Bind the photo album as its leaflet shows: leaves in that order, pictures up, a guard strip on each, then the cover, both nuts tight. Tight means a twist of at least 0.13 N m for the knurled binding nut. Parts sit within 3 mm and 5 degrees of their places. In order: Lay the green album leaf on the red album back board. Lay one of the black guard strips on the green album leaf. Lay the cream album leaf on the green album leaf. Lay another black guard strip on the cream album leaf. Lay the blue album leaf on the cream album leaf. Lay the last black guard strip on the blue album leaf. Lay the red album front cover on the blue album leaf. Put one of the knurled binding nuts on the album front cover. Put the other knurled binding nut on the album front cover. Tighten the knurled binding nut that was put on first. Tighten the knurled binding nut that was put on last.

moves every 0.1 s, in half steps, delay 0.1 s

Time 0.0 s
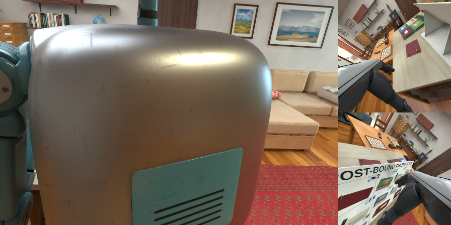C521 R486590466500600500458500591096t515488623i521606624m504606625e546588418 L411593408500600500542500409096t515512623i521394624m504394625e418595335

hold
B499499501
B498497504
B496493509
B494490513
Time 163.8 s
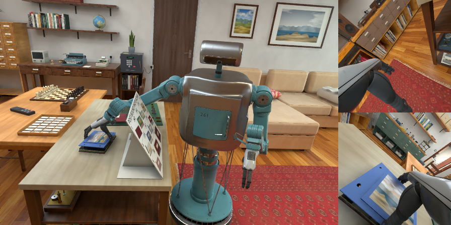C521 R414642504499600500400499508096t516477617i521617617m504616619e452616571 L600659460504599516527483595096t515512623i521394624m504394625e641649521

hold
hold
hold
R499500501503500500500
R500500503
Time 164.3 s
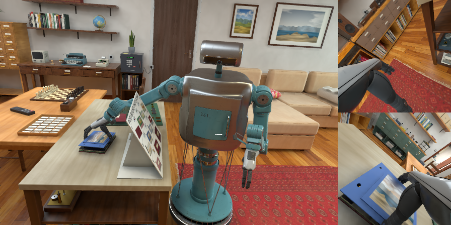C521 R414642504499600500400499508096t516477617i521617617m504616619e451616571 L600659460504599516527483595096t515512623i521394624m504394625e641649521

R500500503506500500500
R501500501507500499500
R500500500507500499500
R500500500507500499500
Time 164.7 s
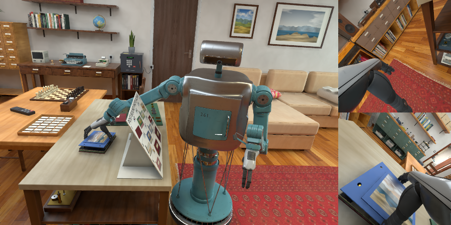C521 R414642504499600504400499508096t516477617i521617617m504616619e451615570 L600659460504599516527483595096t515512623i521394624m504394625e641649521

R500500500507500499500
hold
R500500500503500500500
hold
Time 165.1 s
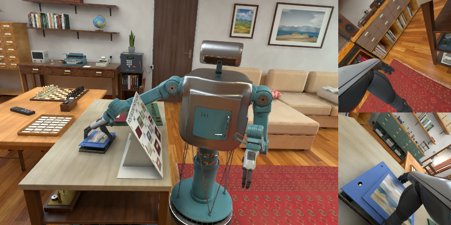C521 R414642504500600508400499508096t516477617i521618617m504617619e450614569 L600659460504599516527483595096t515512623i521394624m504394625e641649521

hold
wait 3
R500500503t498505502m501498501
hold
hold
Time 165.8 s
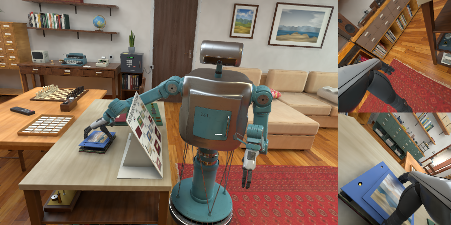C521 R414642505500600509400499508096t515477617i521617617m505617619e450614569 L600659460504599516527483595096t515512623i521394624m504394625e641649521

hold
R499498501501500499500
hold
hold
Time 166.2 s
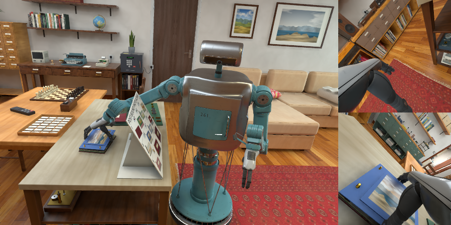C521 R414642505500600509400499508096t515477617i522617617m505617619e449614569 L600659460504599516527483595096t515512623i521394624m504394625e641649521

R501500501
Rt501505502i499493503m499497500
hold
hold
R500504500499500501500
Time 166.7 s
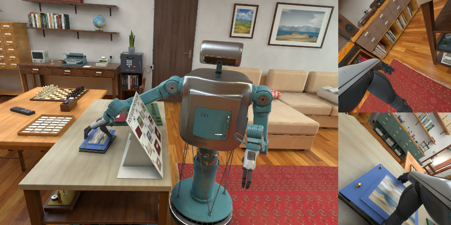C521 R414642505500600509400499508096t516477617i521617617m504616619e449613569 L600659460504599516527483595096t515512623i521394624m504394625e641649521

R500508500494500503500
R500512500491500502500
R500512500492500500500
R500508500494500500500
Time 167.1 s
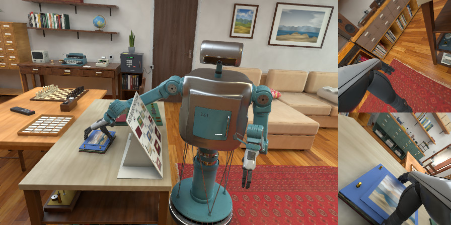C521 R414644505499600505400499508096t516477617i521617617m504616619e451615570 L600659460504599516527483595096t515512623i521394624m504394625e641649521

R500506500496500501500
hold
hold
Rt498505502
hold
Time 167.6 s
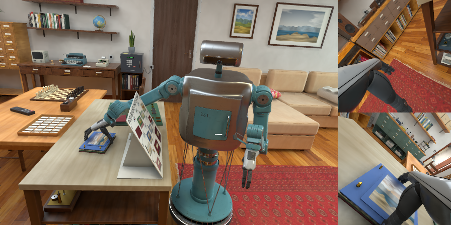C521 R414645505499600503400499508096t516477617i521617617m504616619e452616571 L600659460504599516527483595096t515512623i521394624m504394625e641649521

hold
Rt499503501i500496501m500499500
Rt501500500i500500501m500499500
Rt500499499i500501499m500501499
Rt498498499i500501499m500502499
Rt499497498i500501498m500502498
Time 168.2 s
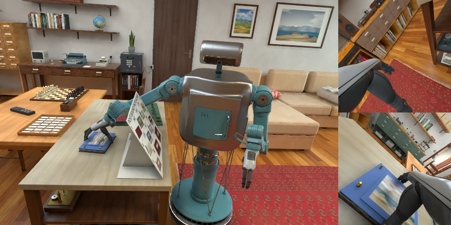C521 R414645505499600503400499508096t516476616i521619616m504617618e452616571 L600659460504599516527483595096t515512623i521394624m504394625e641649521

Rt499497498i500503498m500503498
Rt501494496i500506496m500506495
Rm500506496
Rt501496497
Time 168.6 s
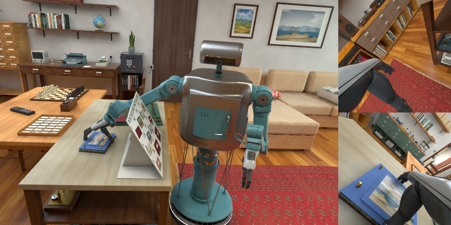C521 R414645505499600503400499508096t515472613i521623613m504622615e452616571 L600659460504599516527483595096t515512623i521394624m504394625e641649521

hold
R500490500
R500472500
R500458500
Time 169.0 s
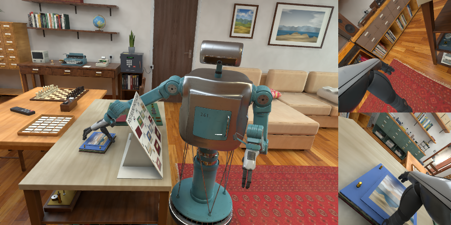C521 R414644505499600503400498508096t515468610i521625611m504625612e452616571 L600659460504599516527483595096t515512623i521394624m504394625e641649521

R501454501
R501464501
R500482500
hold
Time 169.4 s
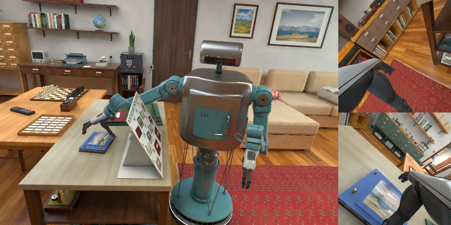C521 R414636505499600503400498508096t515468610i521625611m504625612e450613570 L600659460504599516527483595096t515512623i521394624m504394625e641649521

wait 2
Rt500501501i500499501m500499500
Rt500504504i498495504m499485503
Rt502510508i496488509m500444497
Rt498516510i495484510m501430477
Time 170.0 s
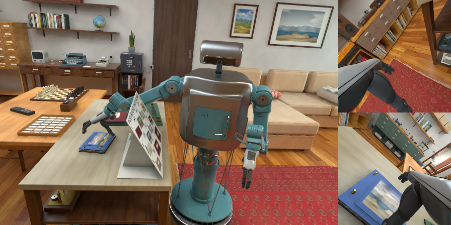C521 R414635505499600503400498508096t515469612i521624613m504621613e450613570 L600659460504599516527483595096t515512623i521394624m504394625e641649521

Rt501515508i496485508m502442459
Rt502510505
Rt500505502
Rm501498495
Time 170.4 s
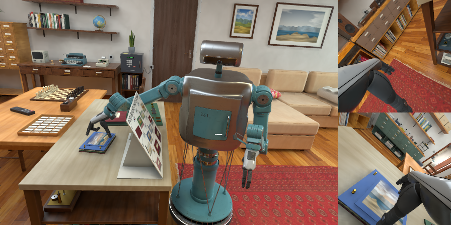C521 R414635505499600503400498508076t516485622i516607623m505546579e450613570 L600659460504599516527483595096t515512623i521394624m504394625e641649521

hold
R498500510t500506502i500495502
R497500527t500511502i500489502
R495500551499498499500t500512501i500489501
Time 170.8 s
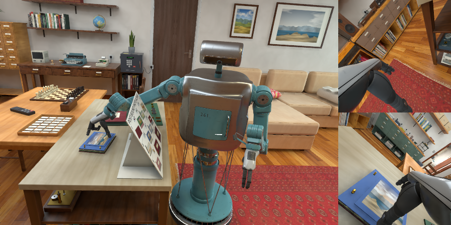C521 R414635506499600503400499508068t516490624i515603625m506544575e451614572 L600659460504599516527483595096t515512623i521394624m504394625e641649521

R491500576499496499500t500511499i500489497
R487500596500494500500t500508496i500489491
R485500605500494500500t499509490i500487484e556518576
R487500607500494500500t500512484i501489486
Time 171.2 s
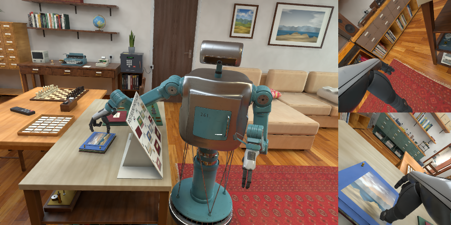C521 R412635520499600502400499506047t516504623i515587622m506544574e457618582 L600659460504599516527483595096t515512623i521394624m504394625e641649521

R488498608500494500500t500510486i501490491
R488498608501494501500t501511491i500497497
R491500609501494501500t500503497i500497500
R494500609500494500500t500503499i500497500
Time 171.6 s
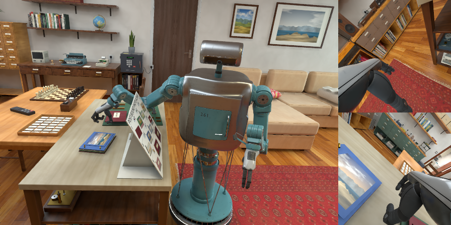C521 R409635543499600501400499501026t516518607i516574608m506544574e471621596 L600659460504599516527483595096t515512623i521394624m504394625e641649521

R495500607500496500500t500500499i500498499
R495500607500496500500t501507498i501493497m500500498e555492542
R498500607501494499500t501503500i500499500m500499500
R501500608500494500500t500503500i500496500m500500499
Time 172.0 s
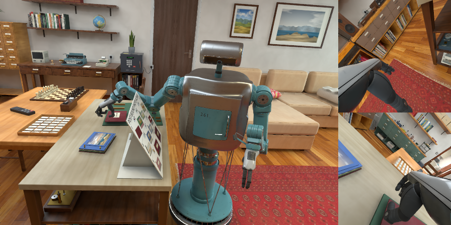C521 R408635566499600501400499497021t516521606i517570606m506544574e484622605 L600659460504599516527483595096t515512623i521394624m504394625e641649521

R504500608500494500500t500499501i499502502m500500501
R508500609500494500500i500502501
R512498608500494500500
R516500607500494500500i500501500
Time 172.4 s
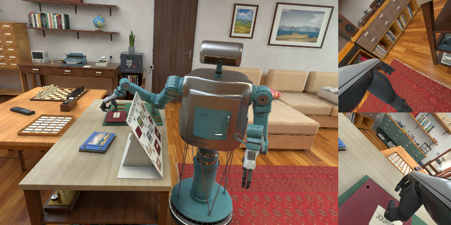C521 R409635592500600501400500491019t517523606i517570608m506544574e496618613 L600659460504599516527483595096t515512623i521394624m504394625e641649521

R523500606500494500500
R531498599500494500500
R538498592500494500500
R539500575
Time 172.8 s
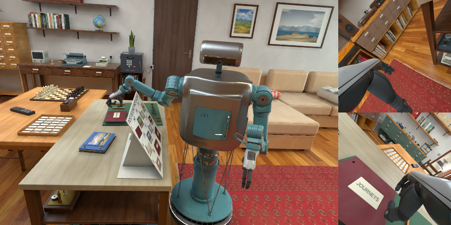C521 R413635611499600500401499487020t517523606i517571608m506544574e502616617 L600659460504599516527483595096t515512623i521394624m504394625e641649521

R533500554500498500500
R520500531500498500500
R509500513
hold
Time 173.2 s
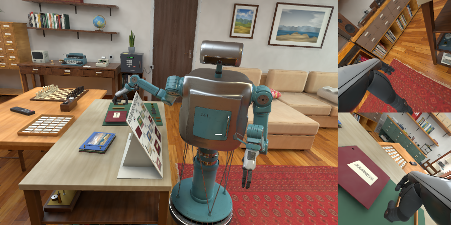C521 R420635623499600500401499485020t517523606i517571608m506544574e508614618 L600659460504599516527483595096t515512623i521394624m504394625e641649521

hold
hold
B499503500
B496512500
B491524500
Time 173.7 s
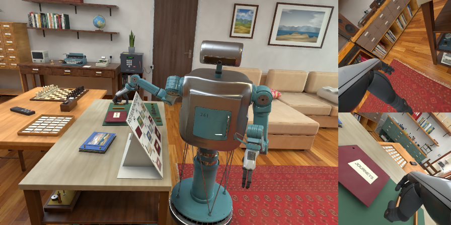C521 R420635624499600500401499485020t517523606i517571608m506544574e509614619 L600659460504599516527483595096t515512623i521394624m504394625e642649521

R504496502500500500500 B487535500
B484544499
B481551499
R501500499 B480556499
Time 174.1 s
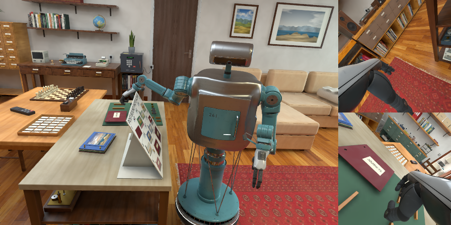C521 R438635626500600500401500485020t517523606i517571608m506544574e530613621 L618659462505599516527483595096t515512623i521394624m504394625e663649522

B479558499
B479557500
B480553500
B483547499
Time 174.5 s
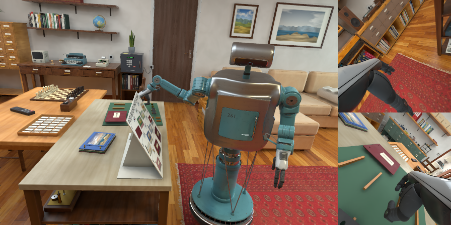C521 R463634627500600500401500485020t517523606i517571608m506544574e551613622 L642659464504599516527483595096t515512623i521394624m504394625e683649524

B486539499
B490528500
B494516500
hold
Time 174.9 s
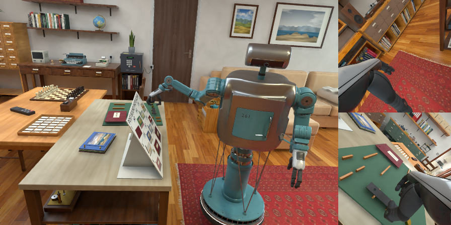C521 R482634629499600500401499485020t517523606i517571608m506544574e570614624 L661659465504599516527483595096t515512623i521394624m504394625e702649525

R497502500
hold
hold
hold
